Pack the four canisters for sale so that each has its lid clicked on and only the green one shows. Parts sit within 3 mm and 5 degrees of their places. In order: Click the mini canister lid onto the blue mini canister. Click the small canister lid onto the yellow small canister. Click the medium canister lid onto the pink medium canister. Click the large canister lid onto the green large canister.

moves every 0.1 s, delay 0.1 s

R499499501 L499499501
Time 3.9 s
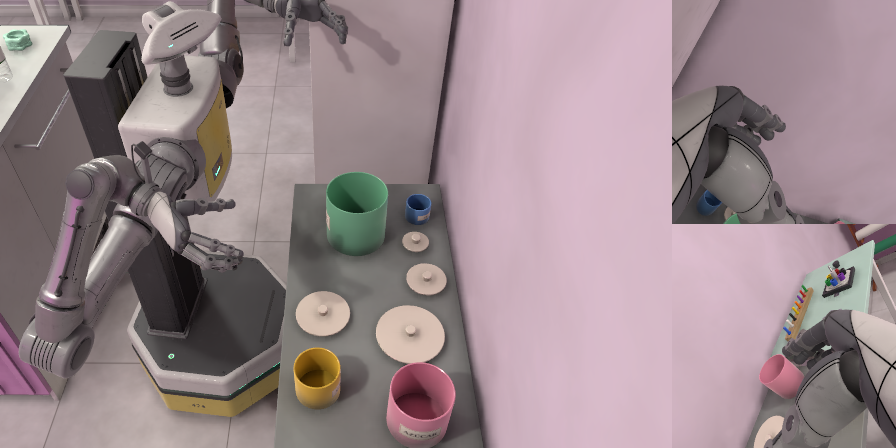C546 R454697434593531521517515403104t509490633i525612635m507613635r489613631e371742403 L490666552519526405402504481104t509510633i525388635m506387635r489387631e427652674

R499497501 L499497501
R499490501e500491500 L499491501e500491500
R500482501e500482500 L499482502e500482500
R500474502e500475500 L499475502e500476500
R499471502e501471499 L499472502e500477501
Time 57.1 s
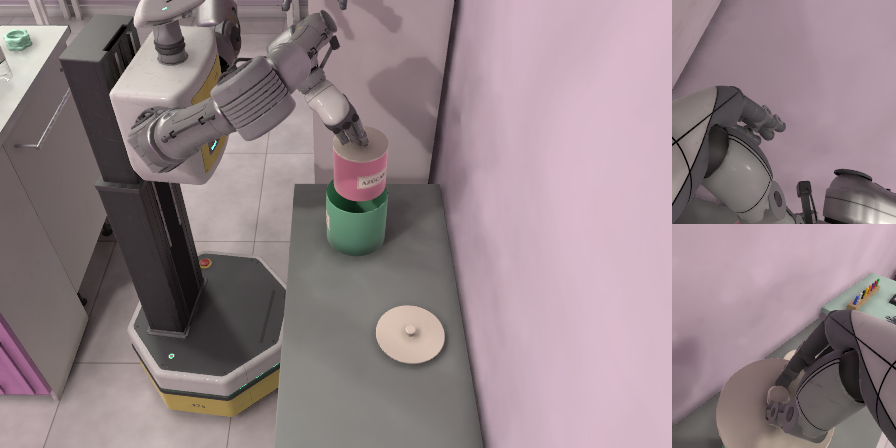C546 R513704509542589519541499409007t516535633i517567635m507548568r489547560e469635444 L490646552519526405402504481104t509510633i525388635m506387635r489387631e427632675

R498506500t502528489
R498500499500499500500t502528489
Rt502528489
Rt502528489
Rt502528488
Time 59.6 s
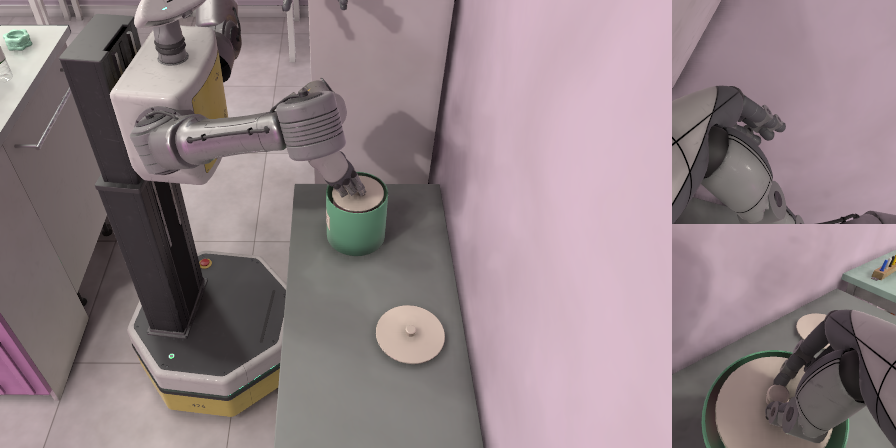C546 R513744511541589521546500411006t516535633i520567636m507548568r489547560e489655453 L490647552519526405402504481104t509510633i525388635m506387635r489387631e427632675

R498505499t502528489
Rt502528489
Rt503528489
Rt503528489
R499498500t502525491i501475490
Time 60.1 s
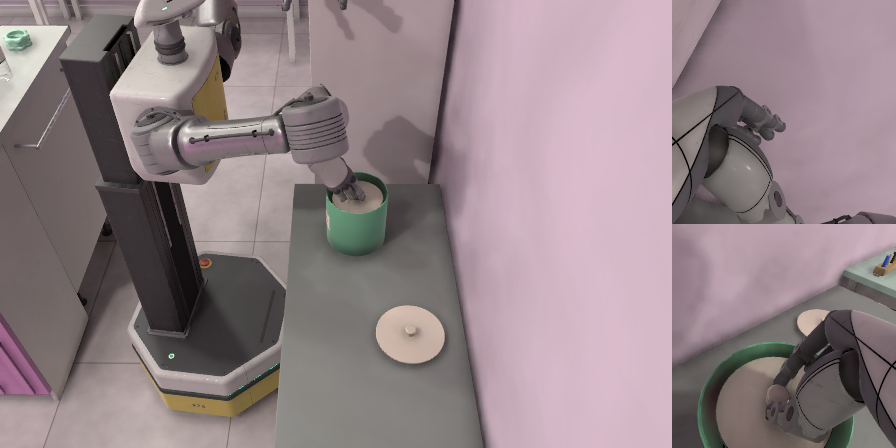C546 R513746510541589521546500411006t516535634i520567636m507548568r489547560e491658454 L490646552519526405402504481104t509510633i525388635m506387635r489387631e427632675

R498499500t502523492i501477491
R498501500t502521492i501478492
R498503500t502520493i503480493
R499503500t501511497i501490497
Rt500500501i500499500
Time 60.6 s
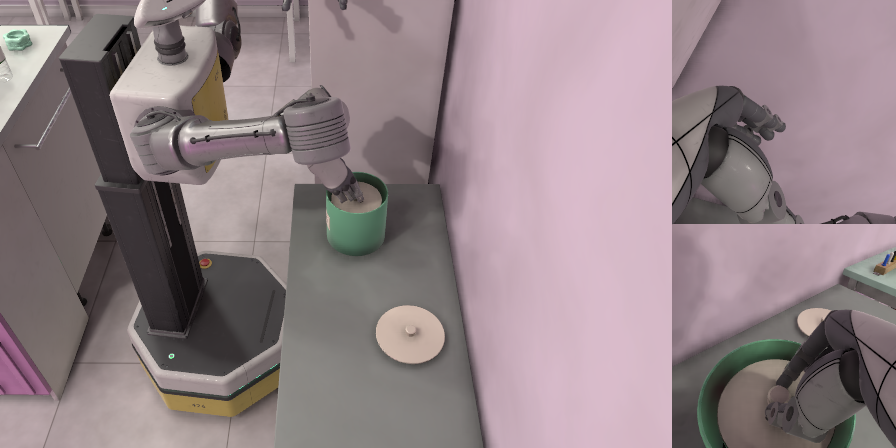C546 R513748511541589521546500411007t516535634i516568635m507548568r489547560e492658455 L490646552519526405402504481104t509510633i525388635m506387635r489387631e427632675

Rt500499500i500501500
hold
Rt500500499
Rt500499500i500501500
Rt499495500i500504500m500500501
Rt499495500i500505500m500500502r500498505
Ri500503500m500499508r500497507
Rt500499500m499499509r500497507
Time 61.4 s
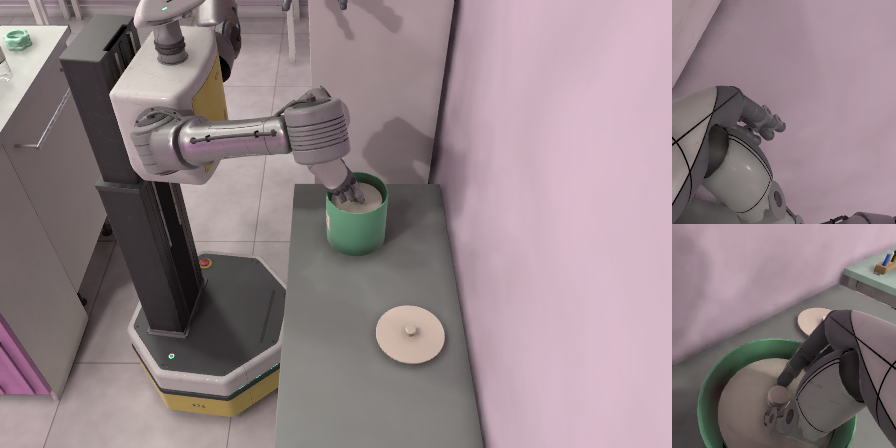C546 R513748511541589521546500411015t515529634i516573636m507548568r489546561e492659455 L490646552519526405402504481104t509510633i525388635m506387635r489387631e427632675

Ri500499500m499499508r500499506
Rm500499504
Rm500500502r500500503
Rm500500502
hold
R499494499
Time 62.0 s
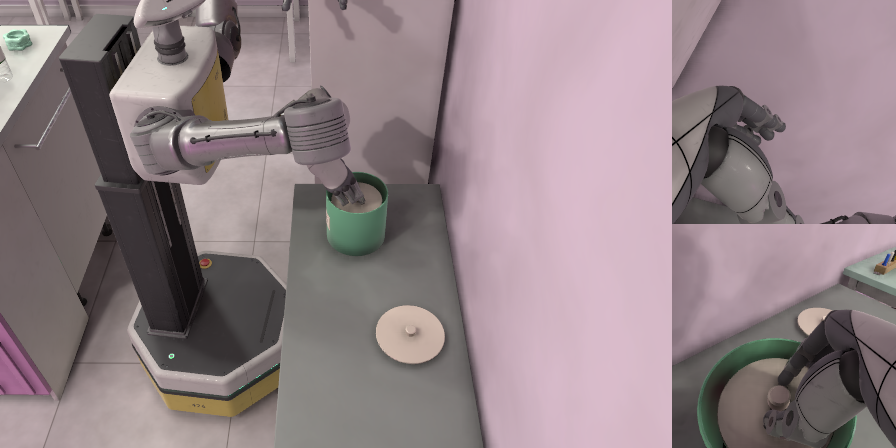C546 R513748511541589521546500411016t515528634i516574636m507547579r489544571e492659455 L490646552519526405402504481104t509510633i525388635m506387635r489387631e427632675

R499483499
R499472495t500497500i500503500
R501464487501502499500
R504470473501503498500
R509486456501503497500e465493454
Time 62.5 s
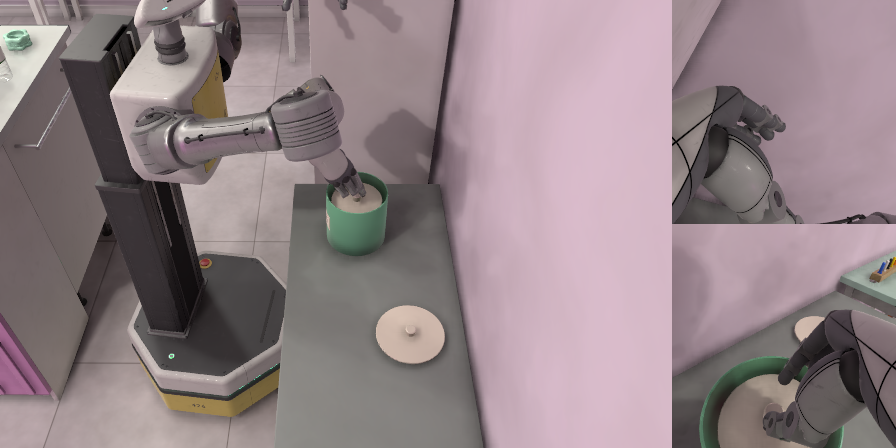C546 R513738509542588521545500411019t514526634i517575636m507547580r489543571e486652450 L490646552519526405402504481104t509510633i525388635m506387635r489387631e427632675

R511502446501502497500
R511512443501502498500
R511518444501502498500
R511521446
R510522447500502498500e466517466
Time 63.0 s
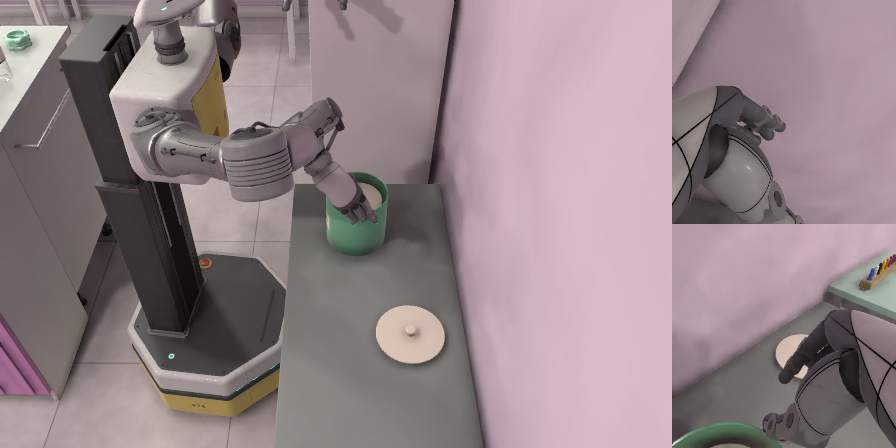C546 R519739484546586521541500409020t514525634i517576636m507547580r489543571e467655425 L490646552519526405402504481104t509510633i525388635m506387635r489387631e427632675

R510523447500502498500
R511523447500502498500
R511523447500502498500
R512524448501502498500
R512525449e480513487
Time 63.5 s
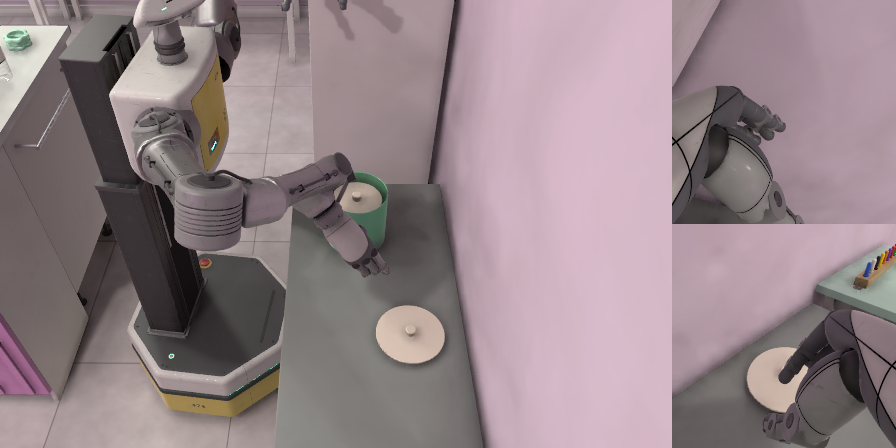C546 R525750456549585521539500408020t514525634i517576636m507547580r489543571e450664410 L490646552519526405402504481104t509510633i525388635m506387635r489387631e427632675

R513527452500502498500
R515528457500503498500
R514526469501503498500
R513521483
R509514494500501498500
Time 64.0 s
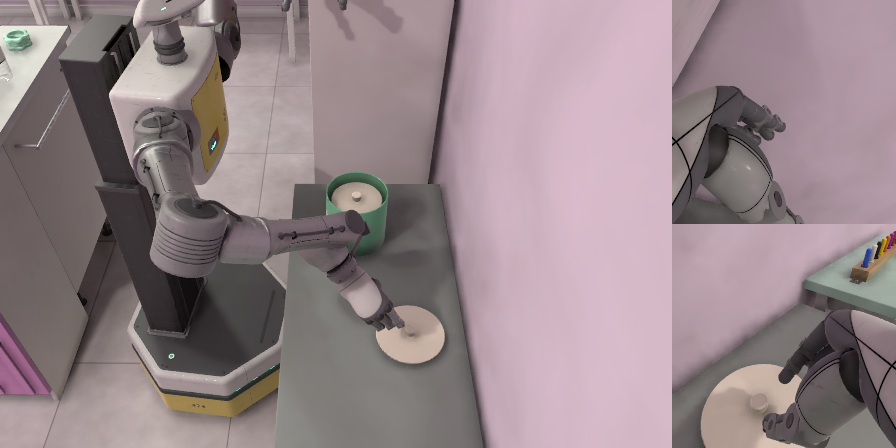C546 R532764434551583520536501407020t514525634i517576636m507547580r489543571e444671405 L490646552519526405402504481104t509510633i525388635m506387635r489387631e427632675

R504506499
hold
hold
hold
hold
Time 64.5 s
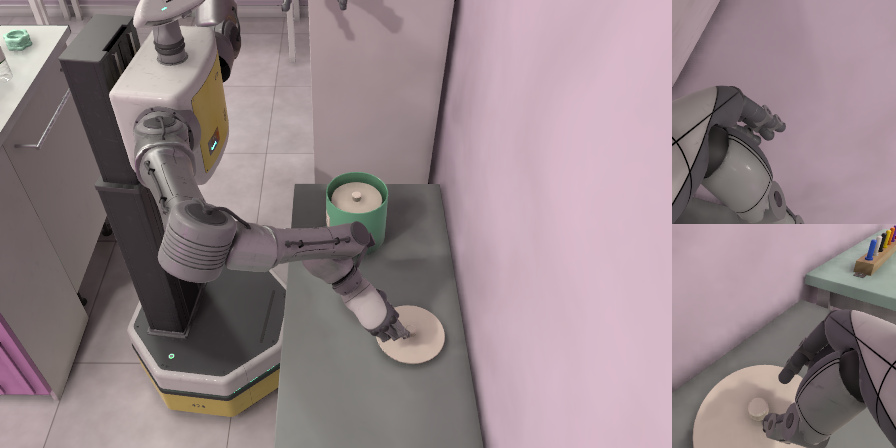C546 R534768432553582520535500406020t514525634i517576636m507547580r489543571e446673405 L490646552519526405402504481104t509510633i525388635m506387635r489387631e427632675

hold
R500499502
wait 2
R499499501
hold
R500500501
R504506503
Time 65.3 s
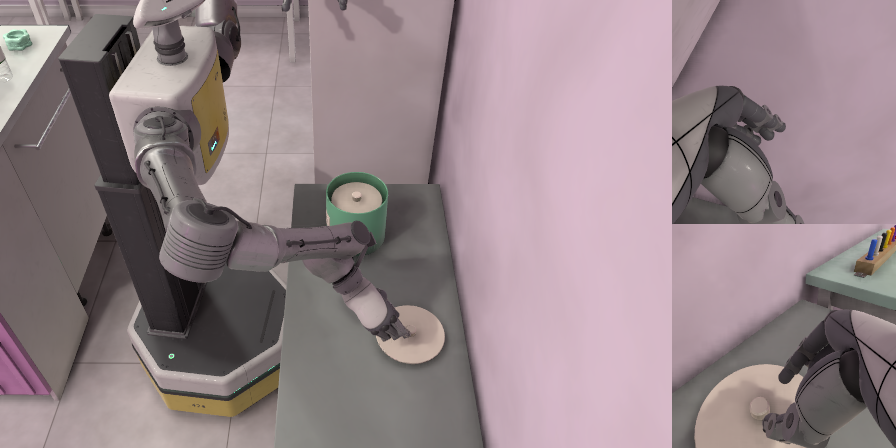C546 R535768432553583520535500406020t514525634i517576636m507547580r489543571e447673405 L490646552519526405402504481104t509510633i525388635m506387635r489387631e427632675

R509513505
R511515505
R509513504e519507508
R507510504e516506507
R505508504
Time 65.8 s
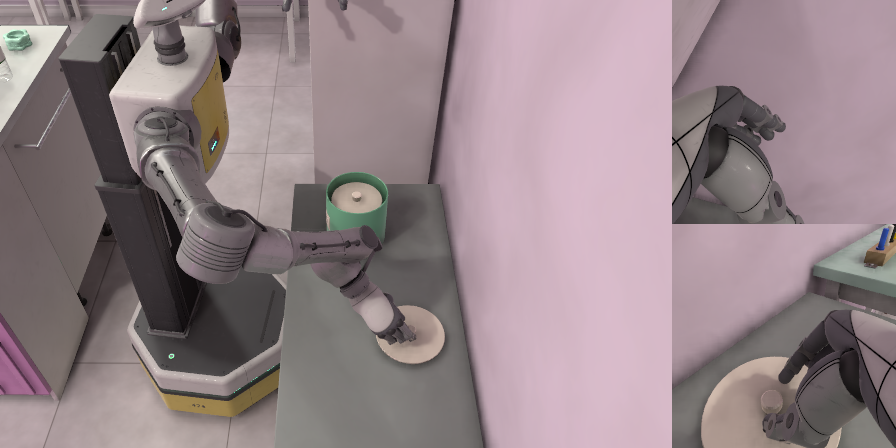C546 R539774434553583520535500406020t514525634i517576636m507547580r489543571e453676407 L490646552519526405402504481104t509510633i525388635m506387635r489387631e427632675

R503505502
hold
hold
Rt500502500i499497500
Rt501506500i500494500
Rt502509500
